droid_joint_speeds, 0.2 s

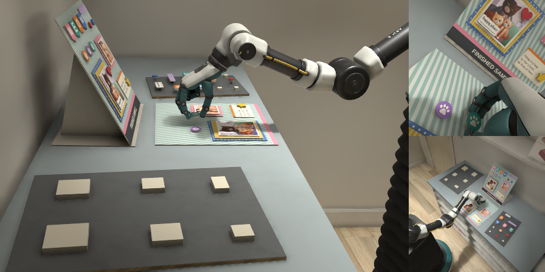R joints 53 2 65 -4 -76 8, 693 -266 36, -1 0 -100, 99 -16 -1, 22, tips 15 28 124, 24 65 125, 6 65 125, -10 42 56, -22 41 51. Torso joints 273. Base. Camera 1007 960 506, -25 -89 -39, -97 25 4

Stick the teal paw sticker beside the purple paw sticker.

[-0.10, 0.00, -0.04, -0.01, 0.17, -0.01, 0.92, 0.000, -0.009, 0.001, 0.004, 0.006, 0.000, 0.000, 0.006, 0.000, 0.000, 0.000, 0.000, 0.000, 0.000, 0.000, 0.000, 0.000, 0.000, 0.00]
